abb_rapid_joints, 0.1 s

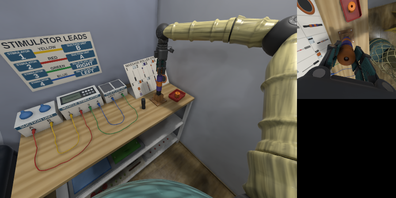R joints 125 35 58 87 -61 -83 -48, 822 -202 278, 0 0 -100, -100 1 0, 40. Torso joints 537. Head -9 40. Camera 134 -13 615, 76 -11 -65, -15 -99 0
MoveAbsJ [125.4,35.2,58.5,86.5,-61.2,-83.4,-47.8], vmax, fine, tool0;
g_MoveTo 40.1;
Set_torso [537.2];
Set_head [-8.6,40.2];

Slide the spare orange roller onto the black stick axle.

MoveAbsJ [125.0,35.4,57.9,87.3,-61.6,-82.2,-47.5], vmax, fine, tool0;
g_MoveTo 32.4;
Set_head [-8.6,40.1];
